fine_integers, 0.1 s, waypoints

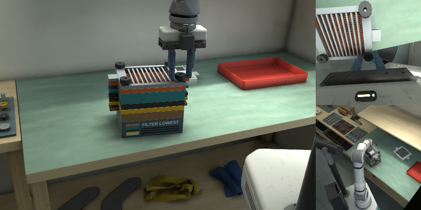R 303 369 976, 0 0 -100, 25 -97 0, 35. Camera -539 426 1302, 90 0 -45, 1 -100 3
30315,36922,97618,31117,4031,-18,3539

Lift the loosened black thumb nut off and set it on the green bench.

30299,36903,97659,30552,-7279,93,3539
